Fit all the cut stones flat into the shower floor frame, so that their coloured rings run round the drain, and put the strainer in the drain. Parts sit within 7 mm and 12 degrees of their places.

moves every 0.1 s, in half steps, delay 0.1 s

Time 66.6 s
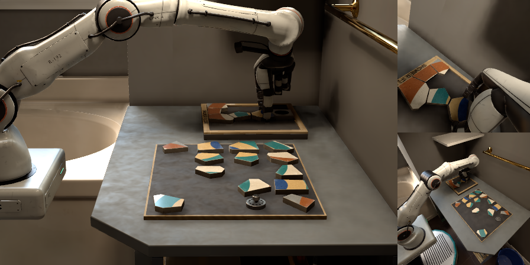C518 R547622671500600500495500600043t522523677i521610678m509564589r485561579l469560572e453549617

hold
hold
R496496497
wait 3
Rt501508499i501492499
Rt501500500i500499500
Rt500499500i500501500
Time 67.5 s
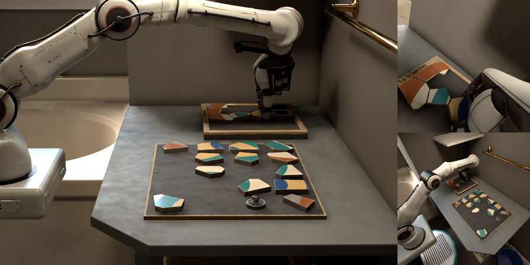C518 R547622671500600500495500600044t522522677i521611678m509564589r485561579l469560572e453548617

Rt500499500i500502500
Rt499498500i500502500
Rt500498500i500503500
Rt500497500
Ri500501500m500498506r500498505l501498504
Rt499499500m500497510l500498504
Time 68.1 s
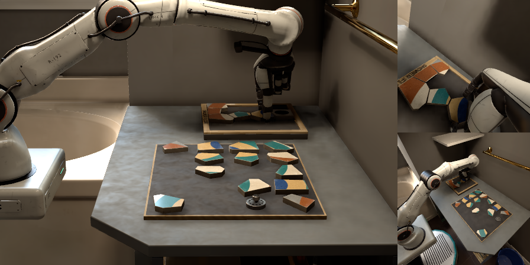C518 R547622671500600500495500600050t522518677i521615678m509564589r485561579l469559572e453548617

Rm500498511r500498510l501497508
Rm500500509r500499507l500499505
Rr500500505l501500504
Rm500500503r500500503l501500502
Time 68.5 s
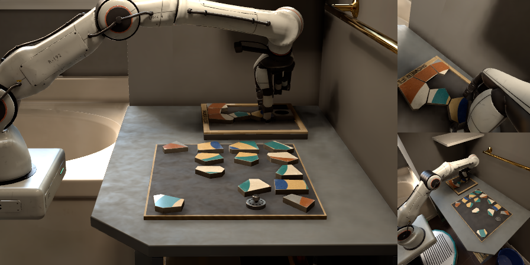C518 R547622671500600500495500600049t521518677i521615678m509562603r486558589l469556580e453548617

R498488498t500505500i500495500m500500502r500499504l501499504
R498472498
R498460489500504500500t500505500i500495500
R498462475500510500500t500501500
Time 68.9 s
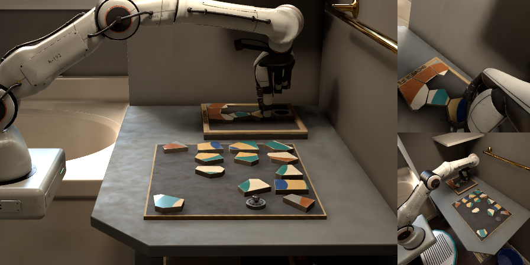C518 R547619670500600500495500600043t521522677i521611678m509562605r486557593l470556584e452547617

R500472449500520500500t500506499i501493499m500500498r500500498l501500499
R501488421500534500500t500501500i500499500m499500500r500500501l501500500
R500494401500544500500t500506500i500494500m500500499r500500499l500500499
R500498387500550500500t500499500i500503500m500500501r500500501l500500501
